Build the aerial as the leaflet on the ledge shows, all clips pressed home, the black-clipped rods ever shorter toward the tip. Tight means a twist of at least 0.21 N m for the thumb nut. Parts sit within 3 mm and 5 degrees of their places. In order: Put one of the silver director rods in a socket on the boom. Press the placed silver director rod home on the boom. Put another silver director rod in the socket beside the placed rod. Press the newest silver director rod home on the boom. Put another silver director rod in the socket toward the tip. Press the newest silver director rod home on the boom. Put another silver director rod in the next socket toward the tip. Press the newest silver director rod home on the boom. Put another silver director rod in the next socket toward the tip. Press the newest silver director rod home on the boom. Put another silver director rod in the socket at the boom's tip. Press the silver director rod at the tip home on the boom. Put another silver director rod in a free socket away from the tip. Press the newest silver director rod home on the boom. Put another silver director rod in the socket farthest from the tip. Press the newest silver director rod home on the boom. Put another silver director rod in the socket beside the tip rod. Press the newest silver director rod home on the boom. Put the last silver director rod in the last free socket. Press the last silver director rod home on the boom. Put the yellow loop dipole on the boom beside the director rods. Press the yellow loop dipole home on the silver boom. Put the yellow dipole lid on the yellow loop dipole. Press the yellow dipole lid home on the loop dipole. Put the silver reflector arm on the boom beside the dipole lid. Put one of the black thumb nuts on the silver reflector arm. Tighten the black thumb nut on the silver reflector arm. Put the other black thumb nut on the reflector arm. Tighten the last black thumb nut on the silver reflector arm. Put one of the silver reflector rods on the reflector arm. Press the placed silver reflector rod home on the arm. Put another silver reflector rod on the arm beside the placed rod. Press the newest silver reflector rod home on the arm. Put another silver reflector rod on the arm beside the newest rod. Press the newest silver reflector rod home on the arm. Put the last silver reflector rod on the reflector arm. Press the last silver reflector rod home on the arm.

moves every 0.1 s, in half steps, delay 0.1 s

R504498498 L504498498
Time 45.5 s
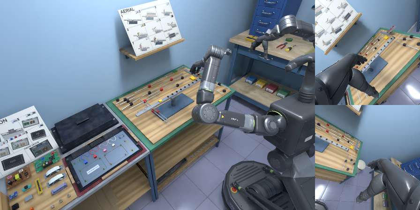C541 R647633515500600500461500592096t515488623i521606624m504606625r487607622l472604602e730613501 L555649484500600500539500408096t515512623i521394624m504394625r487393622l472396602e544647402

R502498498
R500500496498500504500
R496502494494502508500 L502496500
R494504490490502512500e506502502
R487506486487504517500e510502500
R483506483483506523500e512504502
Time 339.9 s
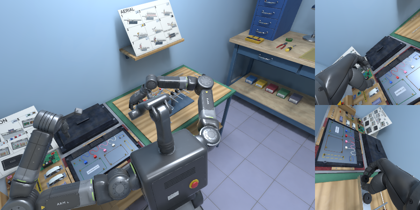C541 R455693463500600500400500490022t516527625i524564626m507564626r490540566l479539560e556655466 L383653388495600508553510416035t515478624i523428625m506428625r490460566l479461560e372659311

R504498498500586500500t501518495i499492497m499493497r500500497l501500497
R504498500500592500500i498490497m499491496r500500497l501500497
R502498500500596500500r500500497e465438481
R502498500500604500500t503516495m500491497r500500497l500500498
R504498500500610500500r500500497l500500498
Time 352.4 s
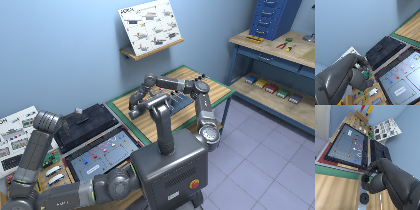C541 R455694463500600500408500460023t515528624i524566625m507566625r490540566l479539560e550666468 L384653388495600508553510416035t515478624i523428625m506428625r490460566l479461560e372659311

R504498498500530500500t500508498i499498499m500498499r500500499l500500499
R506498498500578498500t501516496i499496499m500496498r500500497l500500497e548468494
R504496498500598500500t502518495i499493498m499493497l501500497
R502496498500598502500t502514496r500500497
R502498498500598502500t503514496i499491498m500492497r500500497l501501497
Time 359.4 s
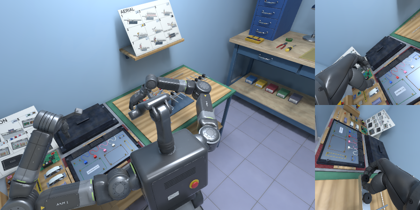C541 R455694463500600500400500494021t514529624i524565625m507565625r490540563l479539557e555663467 L384653388495600509553510416035t515478624i523428625m506428625r490460566l479461560e372659311

R502498498502598502500t503516495i498491497m500491496r500500497l500500498e488440488
R502498498502602500500m500492497r500500497l500500498
R502498498500608500500r500501497l500500498e437438486
R502498500500614500500l500501498
R502496500500616500500
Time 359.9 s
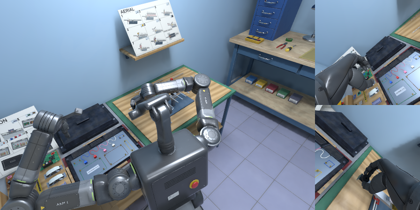C541 R455694463500600499434501575020t515529624i523565625m506564625r490540559l479540553e549649465 L384653388495600508553510416035t515478624i523428625m506428625r490460566l479461560e372659311

R502496498502616500500i499491498r500501499l500501499e395458470
R502498498502614498500e398442454
R504496498500600498500t501510498i500495499m500495499e414442449
R504496500500564500500t500502500i500499500m500499500
R504498500500510500500t500499500i499501500m500501500r500499501
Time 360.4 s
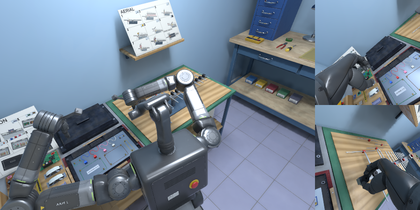C541 R455694463500600500529500596021t516529624i524565625m507564625r490541557l478541552e525636455 L383653388495600508553510416035t515478624i523428625m506428625r490460566l479461560e372658311

R504498500500448500500t500499499i499502499m500501499e541500512
R504498500500404500500t500498499i500502499m500502499
R504498498500386500500t500498500i500503500m500503500e597516528
R502498498500384500500t500497500m500503500
R502496498500384500500m500503500r500500501l500500502e595540524
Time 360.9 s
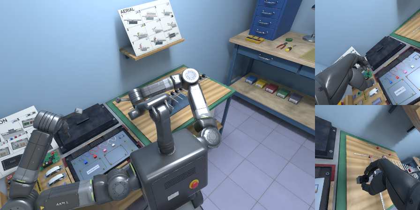C541 R455694463500600500482501598027t515526624i523568625m507567625r490540558l478541552e537637459 L384653388495600509553510416035t515478624i523428625m506428625r490460566l479461560e372658311

R502496500500388502500m500502500r500500504l500499504
R502498500500394502500r500499504l500499502
R502498500500402502500i501501500r500498503l501498503
R502498500498406502500r500500502l501498503e527550513
R502498500500406502500r500500502
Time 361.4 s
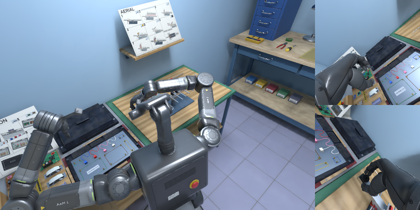C541 R455694463501600500405501532031t515524624i524570625m507570625r491539562l479539556e557652465 L384653388495600509553510416035t515478624i523428625m506428625r490460566l479461560e372659311

R502498500500404502500t500504500i500495500m500496500r499501504l500501503e481580519
R502498500500400500500t500509500m500491500e453584518
R502500500500408500500t500509501i500495500m500496501r500501502
R502500500500440500500t500500501i500495500m500501500
R502500498502490500500t499500500i500497500m500499500
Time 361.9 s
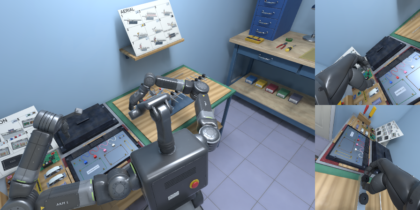C541 R455694463500600499410500457022t516528625i524565625m507565626r490540566l479539559e549666468 L384653388495600509553510416035t515478624i523428625m506428625r490460566l479461560e372658310

R504500500502548500500t499507498i499498499m500495499r500500499
R504498500502586500500t500515496i499496499m499493498r500500497l500500497
R504498500500596502500t502514496l501500497
R504498500500596502500t502514496i499494498m499491497r500500497e526452491
R502498500500598500500t502515495i499493497m500491496r500500497l501501498
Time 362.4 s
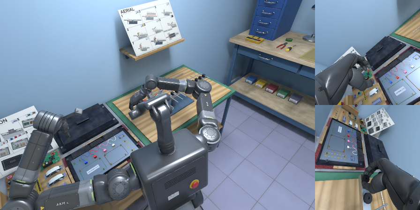C541 R455694463500600500400500496020t515529624i524564626m506566626r490540564l479539557e555662467 L384653388495600509553510416035t515478624i523428625m506428625r490460566l479461560e372658310

R502498500500600500500t502516495i498492497m500490496r500500497l500500498e483434487
R502496498500604502500r500500497l500500498
R504496498500610502500t502514496i499494498m500492497r500500497l500500498
R502498500500614500500t501512497i499494499m500493498l500501498e415446481
R502498500500614500500t501513496i499493498m500492497r500501497l500501498
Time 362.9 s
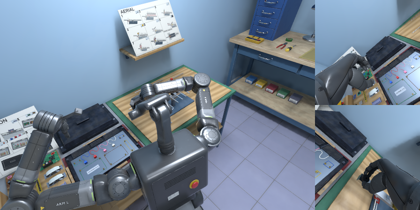C541 R455694463500600500437500577020t516530624i524564625m506565625r490540560l479540554e548648464 L384653388495600509553510416035t515478624i523428625m506428625r490460566l479461560e372658310

R502496500500616500500t501511497i499495499m500493498l500501498
R504498500500616500500e399466464
R504498500500594500500r499501499l500501499e420452455
R504496498502550500500
R504496498500516500500r499502499
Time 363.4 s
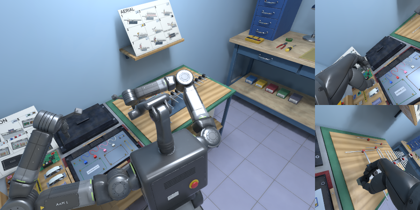C541 R455694463500600500530500596020t516529624i524564625m506565626r490541557l478541551e525637456 L383653388495600509553510416035t515478624i523428625m506428625r490460566l479461560e372658311

hold
R504498500t501514496i499494498m500493497
R504498500500500500500t500508498i499497499m500496498
R504498500500504500500t500501500i499500500m500499500r500499500
R504498500500486500500t500499500i500501500m500501500
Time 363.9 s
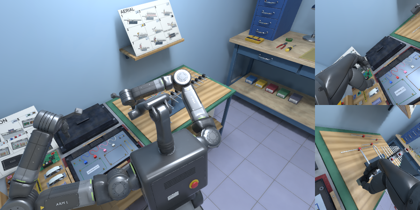C541 R455694463500600500537500593020t516529624i524564625m507565625r490543556l478542551e523635454 L384653388495600508553510416035t515478624i523428625m506428625r490460566l479461560e372658311

R504498500500440500500t500499500i500502500m500502500
R504498500500402500500t500498500i500502500m500503500e581506525
R504498498500386502500t499498500i500503500m500503500
R502496498500382502500t499496500i500504500m500504500r500499502l500499501e601532528
R502498498500382500500t499497500r500499506l501498505
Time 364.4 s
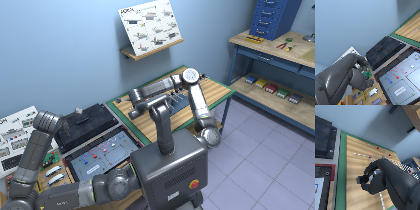C541 R455694463500600500481500598027t516526625i524567625m507568626r490542556l478542551e537637459 L384653388495600509553510416035t515478624i523428625m506428625r490460566l479461560e372658311

R502498498500388500500t499499500r500499505l500499504
R502498498500396502500l500499502e567552515
R502496500500400502500r500500502l501498503
R502496500500404502500r500500502
R500498500498406502500r500500502
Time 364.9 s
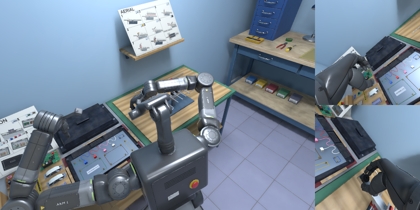C541 R456694463501600500408501539032t515523625i524570625m507571626r490540562l478539556e556649464 L384653388495600509553510416035t515478624i523428625m506428625r490460566l479461560e372659311

R500498500500404502500t500506500i500495500m500494500r500500503l500501502e477582519
R502498500500398502500l500501502e451584518
R504500500500410502500t500506500i500495500m500494500r500500502
R502498500500444502500t500500499i500495500m500494500
R504498498502496500500i500495500m500499499
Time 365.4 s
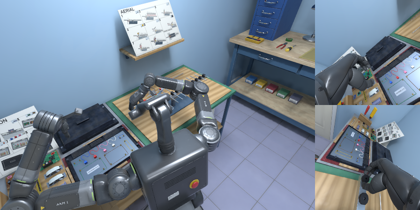C541 R455694463500600499410500456023t515528625i524566625m507565626r490540566l479539559e549667468 L384653388495600508553510416035t515478624i523428625m506428625r490460566l479461560e372658310

R504498498502552498500t500508498i499498499m500497498r500500499
R506498500500588500500t501516496i499497498m500495497r500500497l500500497
R506498500500598502500t502520495i499494498m499491497l501500497e542452490
R504498500500598502500r500500497
R502496500500598500500t502516495i498491497m499490496r500500497l501501497
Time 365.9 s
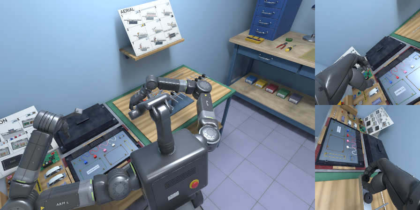C541 R455694463500600500400500498020t515530624i524565625m506565626r490540564l479539557e555662467 L384653388495600509553510416035t515478624i523428625m506428625r490460566l479461560e372658310

R500496500500600500500i498491497e480440489
R500498500500604500500r500500497l500500498
R502496500500610500500t501513496i499493498m500492497r500501497l500500498
R504496500500614502500t501512497i499494499m500493498l500500498e413446479
R504498500500616502500t501511497i499495499m500494498r500501497l500501498
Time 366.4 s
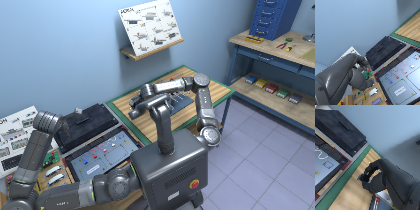C541 R455694463501600499438501578019t515530624i524564625m506564625r490541559l479540554e548648464 L384653388495600508553510416035t515478624i523428625m506428625r490460566l479461560e372658311

R504498500500616500500e397458468
R504498500500614498500r500501498l500501499e398448454
R504496500502592498500t500506499i499497499m500497499r500501500e420458457
R504496500502552500500t500501500i500501500m500500501r500500501l500499501e457474472
R504496500500494502500t500499500m500501500l500499501e504478488
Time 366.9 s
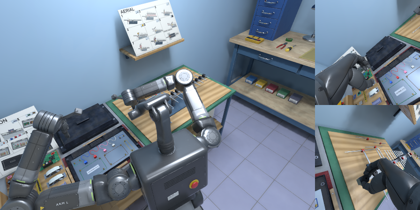C541 R455694463500600500532500595020t516529624i524564625m506564625r490542556l478541551e524636455 L383653388495600508553510416035t515478624i523428625m506428625r490460566l479461560e372658311

R504498500500436500500t500499500i500502500m500502500e550484506
R504498498500398500500t500499499i500502500m500503499
R504498498500386500500t500498500i500503500m500503500
R502498500500384500500t499496500i500504500m500504500r500499502l501500502
R502498498500384500500t499497500r500499504l500500503
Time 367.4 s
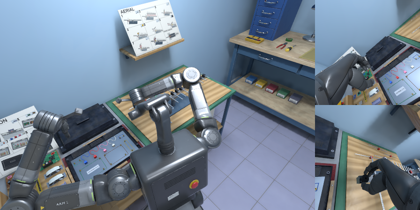C541 R455694463500600500478500598026t516526624i524567625m506567625r490542558l478540552e538635458 L384653388495600509553510416035t515478624i523428625m506428625r490460566l479461560e372658311

R502498498500388502500
R502498498500394502500e565554518
R500496500500400502500r500500502l500500502
R500496500500404502500
R502498500498408502500t500501500i500499500m501499500r500500504l501499504e499576520
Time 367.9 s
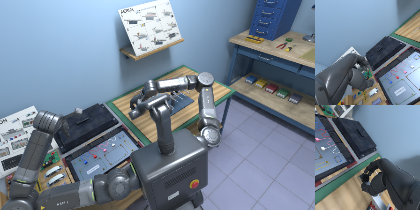C541 R455694463501600500407501537032t515523624i524570625m506570626r490540562l478540556e556649464 L384653388495600509553510416035t515478624i523428625m506428625r490460566l479461560e372659311

R502498500498404502500t500506500i500495500m501494500e473598523
R502500500500396500500t500510500
R502500500500412502500t500504500i500494500m500494500
R502496498500448502500t500498500i499494500m500499500
R504498498502502500500t500504499i499498499m500498499
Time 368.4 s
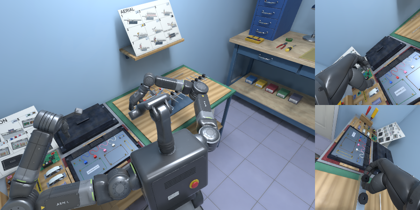C541 R455694463500600499411500454023t516528625i524566626m507565626r490540566l479539560e549667468 L384653388495600508553510416035t515478624i523428625m506428625r490460566l479461560e372659311

R504498500502558500500t500512497i499497498m499496498r500500498l500500498
R506498500502592500500t501515496i499496498m499494497r500500497l501500497
R504496500500598502500
R502496500500598502500i499493499m500493498r500500497l501501497
R502496500500596502500t502513496i499492498m500492497r500500497
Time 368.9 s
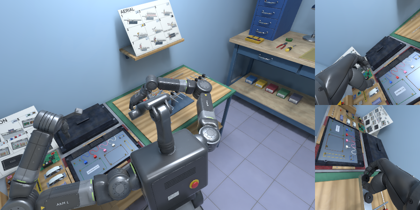C541 R455694463501600500400501500020t515530624i524565625m506565625r490540563l479539557e555662467 L384653388495600509553510416035t515478624i523428625m506428625r490460566l479461560e372659311

R502496498500600500500t501514496l500500498e475434487
R502498498500604500500t501516495i498491497m500491496r499500497l500500498
R502496500500610500500t501513496i499493498m500492497l500500498e429442487
R502496500500614502500t501512497i499494498m500493498r500501497l500501498
R502496500500616502500t501513496i499493498l500501498e401456476
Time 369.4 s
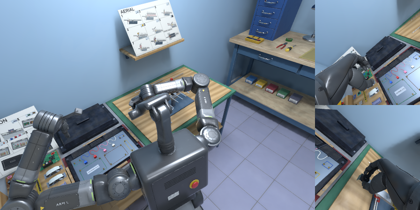C541 R455694463500600500439500579020t515530624i524565625m506564625r490540559l479540553e547648464 L384653388495600508553510416035t515478624i523428625m506428625r490460566l479461560e372658310

R502496500500616500500t501511497i499494499m500494498r500501498e397454466
R504498500500614500500t501512497r500501499l500501499e402442452
R504498498500586500500t501514496e426450455
R504496498502542500500r499501499
Ri498494498r499501499
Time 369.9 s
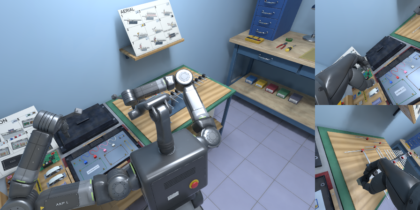C541 R455694463500600500532500595020t515529624i524564626m506564625r490542556l478541551e524636455 L383653388495600509553510416035t515478624i523428625m506428625r490460566l479461560e372658311

Rt502511497
Rt502512497
R504498500498504500500t500506499i500497499m500497499
R504498500498506500500t499500500i501500500m500501500
R504498500500478500500t499500500i500501500
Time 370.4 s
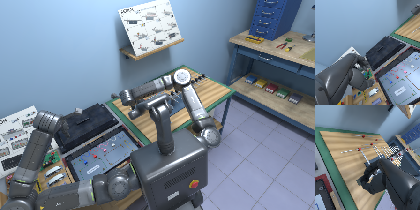C541 R455694463500600500537500593021t515528624i524565625m507564625r490542556l478542551e523635454 L384653388495600508553510416035t515478624i523428625m506428625r490460566l479461560e372658311

R504498500500434500500t500499500i500502500m500502500
R504498500500402500500t500498500i500502500m500503500e583506525
R504498500500392500500t500497499i500504500m500504500
R502496498500390502500t499496500i500504500m500504500r500499502l500500502
R500498498500392502500t500498500r500498506l500499503e591538523
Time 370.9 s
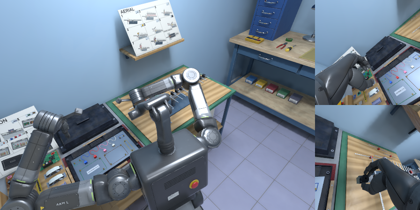C541 R456694463501600500479500598028t515525624i524568626m507568626r490542556l478542551e537637459 L384653388495600509553510416035t515478624i523428625m506428625r490460566l479461560e372658311

R502498498500394500500r500498506l501498506
R502498498500398500500r500500503l500499504
R502496500498402502500i499500500r500500502l500500503
R502498500498406502500r500499503l500500502
R500498502500406502500
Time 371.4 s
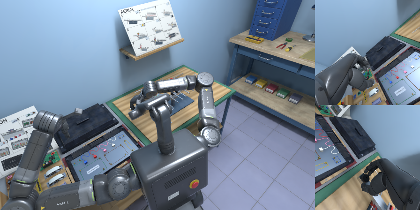C541 R455694463501600500405501532032t515523624i524571625m507570626r490540563l478540557e557652465 L384653388495600509553510416035t515478624i523428625m506428625r490460566l479461560e372659311

R500498500500404502500r500500502e477588521
R502498500500398500500t500502500i500497500m500497500r500501502l501499501
R504502500500394500500t500508500i500492500m500494500l501499501
R502496498500396502500t500510500i500495500
R502498498500426502500t500504500i500494500m500494500
